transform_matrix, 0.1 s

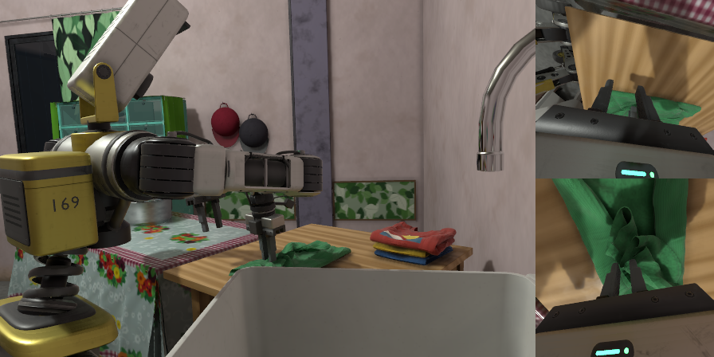R 492 4 40, 10 0 -100, -5 -100 0, 18. L 427 168 117, 5 -20 -98, 100 -1 5, 40. Base. Camera -337 -827 400, 71 70 -12, 70 -71 -5
right matrix: 0.994 -0.047 0.099 0.492 -0.047 -0.999 -0.002 0.004 0.099 -0.002 -0.995 0.040; gripper: 0.018
left matrix: 0.016 0.999 0.047 0.427 0.981 -0.006 -0.196 0.168 -0.195 0.049 -0.980 0.117; gripper: 0.040
base: 0.000 0.000 0.000

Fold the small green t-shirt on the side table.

right matrix: 0.994 -0.047 0.100 0.491 -0.050 -0.998 0.032 0.009 0.098 -0.037 -0.995 0.044; gripper: 0.021
left matrix: 0.016 0.999 0.047 0.427 0.981 -0.006 -0.196 0.168 -0.196 0.049 -0.979 0.117
